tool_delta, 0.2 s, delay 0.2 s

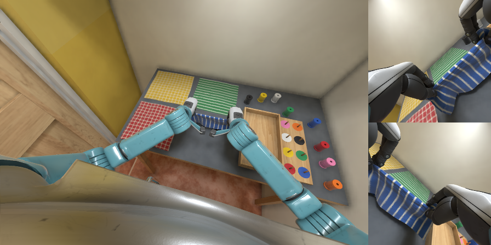R 204 555 353, 8 96 27, 27 -28 92, 0, tips 13 47 121, 22 55 125, 4 57 124. L 36 555 401, 8 96 27, -26 28 -92, 0, tips 15 -39 125, 22 -50 126, 6 -51 126. Base. Camera 1437, 0 85 53, 100 0 0

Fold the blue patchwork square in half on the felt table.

R500469522487500500500t507525486i498478489m501490495 L500532522513500500500t505459478i496527485m499515492 B500500500
